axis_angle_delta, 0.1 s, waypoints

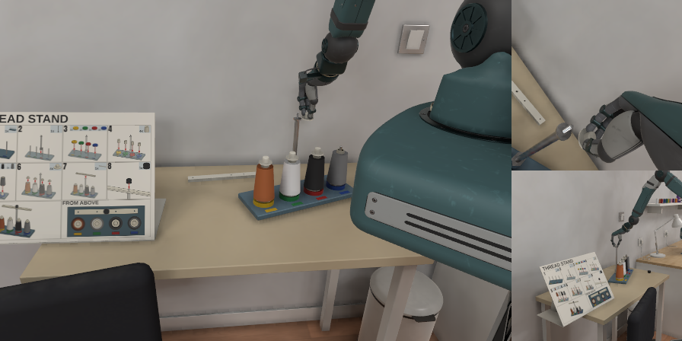R 500 -373 1014, 3 -14 -99, 82 -56 11, 8, tips 16 33 124, 24 57 125, 6 56 125. Base. Camera 22 497 1309, 54 -72 -44, -79 -61 3

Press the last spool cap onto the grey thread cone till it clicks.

position: -7.6 -2.8 -2.6; rotation: 0.01 0.11 -0.99 2.8; gripper: 0.0; thumb: 0.0 1.1 -0.4; index: -0.1 -0.5 -0.2; middle: 0.0 -0.6 -0.3
base: 0.0 0.0 0.0
